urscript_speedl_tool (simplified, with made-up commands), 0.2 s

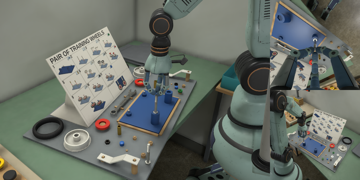R 81 472 747, -1 100 0, -36 0 -93, 5, tips 0 -11 146, 9 5 147, -9 5 146. Base. Camera 644, 0 53 85, 100 0 0

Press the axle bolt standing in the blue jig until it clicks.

speedl(in_tool([0.000, 0.000, 0.000, 0.00, 0.00, 0.00]), a=5)
rq_move(255)
set_thumb([0.000, 0.010, 0.000])
set_index([-0.005, -0.003, 0.000])
set_middle([0.010, -0.005, 0.000])
set_base([0.000, 0.000, 0.00])
